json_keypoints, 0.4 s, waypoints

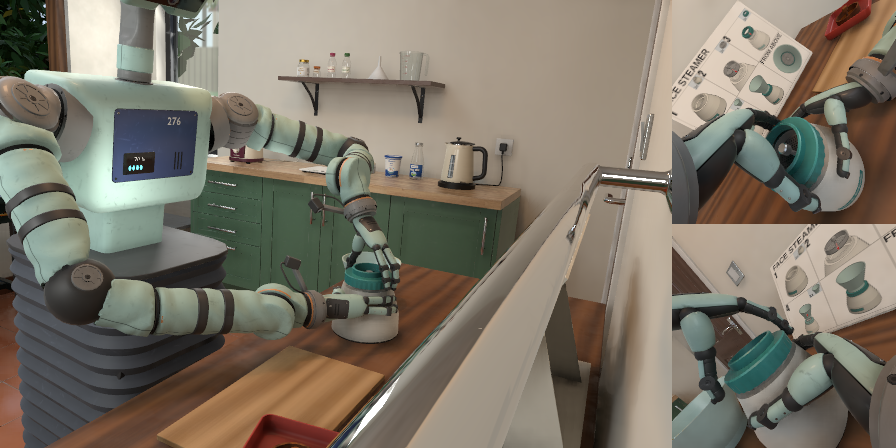R 477 166 72, -16 98 -12, 99 16 -1, 81, tips 14 -13 102, 18 95 100, 4 100 98. L 477 176 105, -2 0 -100, -95 33 1, 81, tips 13 17 100, 18 -96 100, 3 -97 102. Base. Camera 920 -657 417, -52 83 -22, 84 54 6
{"right": {"points": [496.3, 48.1, 86.2, 427.0, 157.3, 72.0, 526.3, 173.9, 71.4], "thumb": [13.9, -12.5, 101.9], "index": [18.4, 95.0, 100.4], "middle": [4.0, 100.0, 97.9]}, "left": {"points": [479.1, 176.3, 225.1, 429.5, 192.1, 105.8, 524.7, 159.4, 104.4], "thumb": [12.8, 17.4, 99.6], "index": [18.2, -96.1, 100.2], "middle": [3.3, -96.6, 101.5]}, "base": [0.0, 0.0, 0.000]}

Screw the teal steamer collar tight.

{"right": {"points": [495.7, 49.3, 85.2, 426.3, 158.4, 71.0, 525.5, 175.1, 70.3], "thumb": [11.8, 22.5, 104.9], "index": [17.0, 69.9, 105.6], "middle": [3.6, 89.1, 100.3]}, "left": {"points": [478.8, 175.7, 226.5, 435.0, 150.2, 106.7, 521.9, 200.8, 106.3], "thumb": [12.7, 17.6, 99.5], "middle": [3.3, -97.1, 100.7]}, "base": [0.0, 0.1, 0.000]}
